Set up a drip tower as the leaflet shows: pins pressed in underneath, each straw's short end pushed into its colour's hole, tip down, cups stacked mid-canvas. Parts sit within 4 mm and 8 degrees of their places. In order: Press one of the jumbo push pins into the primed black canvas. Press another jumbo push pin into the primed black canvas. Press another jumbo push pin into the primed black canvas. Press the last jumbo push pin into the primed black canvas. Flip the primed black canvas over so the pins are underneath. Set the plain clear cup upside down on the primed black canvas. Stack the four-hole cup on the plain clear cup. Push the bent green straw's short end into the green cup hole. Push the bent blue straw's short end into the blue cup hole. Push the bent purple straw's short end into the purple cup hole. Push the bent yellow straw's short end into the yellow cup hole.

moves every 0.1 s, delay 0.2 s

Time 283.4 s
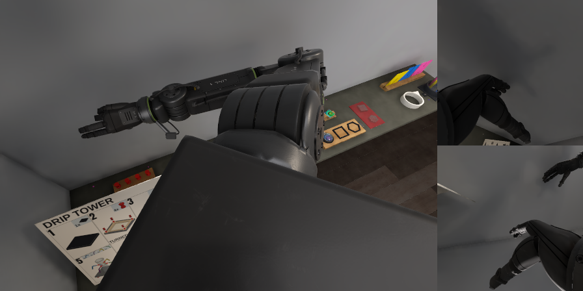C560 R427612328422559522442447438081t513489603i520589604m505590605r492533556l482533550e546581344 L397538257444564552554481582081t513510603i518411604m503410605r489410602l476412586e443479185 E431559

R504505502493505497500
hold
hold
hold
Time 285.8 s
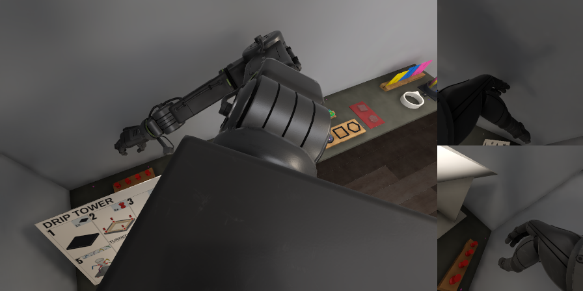C560 R429652333469595508408472473029t513519605i520560606m505562605r492533556l482533550e528578351 L397538257443564552554481582081t513510603i518411604m503410605r489410602l476412586e443479185 E431559

R499552500495502481500t500502500i500499500m500498500
R499548500496502484500t500504499i500498499m500498499
R499543500497501489500t500499500i500502500m500500501
R500538500499501494500i500501500l500500501
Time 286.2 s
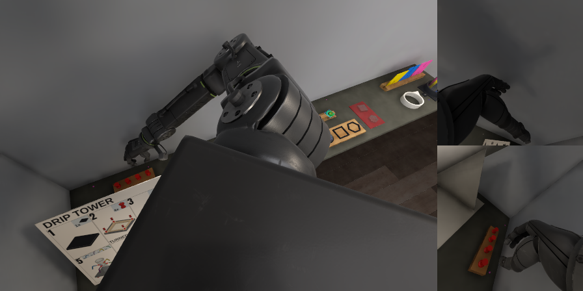C560 R430672333493600501403493477024t513521604i520557605m505559605r492533555l482533550e512581352 L397538257444564552554481582081t513510603i518411604m503410605r489410602l476412586e443479185 E431559

R501534499500500497500
R501525498
Rm500499499
hold
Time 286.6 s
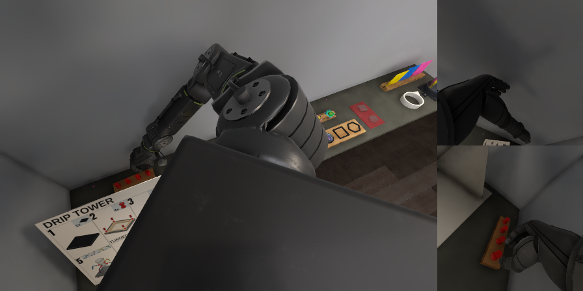C560 R430686333500600499403500477025t513521604i520558605m505559606r492533555l482533550e500584348 L397538257444564552554481582081t513510603i518411604m503410605r489410602l476412586e443479185 E431559

hold
hold
R502506498
R502513498
R501517498
